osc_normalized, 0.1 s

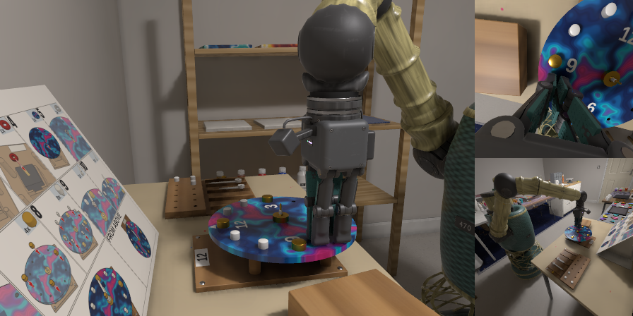R 673 214 77, -1 0 -100, -9 -100 1, 6. Camera 889 598 284, -23 -94 -25, -97 24 -2

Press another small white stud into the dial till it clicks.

[0.000, 0.000, -0.015, -0.002, -0.003, 0.002, 0.93]
